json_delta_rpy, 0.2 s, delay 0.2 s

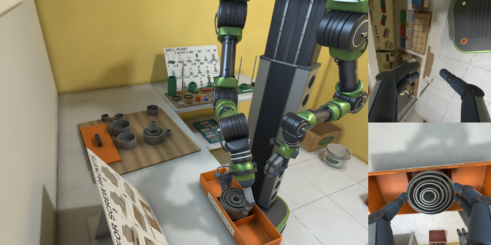R 528 197 872, 0 0 -100, -37 -93 0, 86, tips 0 -50 145, 12 52 146, -12 53 147. L 218 184 778, 44 -12 -89, -86 22 -46, 40, tips 0 29 145, 12 -28 147, -12 -28 147. Base. Camera 1026 439 1450, -62 -60 -51, -71 70 4

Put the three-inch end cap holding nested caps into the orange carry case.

{"right": {"position": {"x": 0.5, "y": 0.2, "z": -1.6}, "grip": 0.57, "thumb": {"thumb_x": 0.0, "thumb_y": -21.5, "thumb_z": 3.3}, "index": {"index_x": 0.0, "index_y": 19.0, "index_z": 1.8}, "middle": {"middle_x": 0.0, "middle_y": 19.1, "middle_z": 1.0}}}
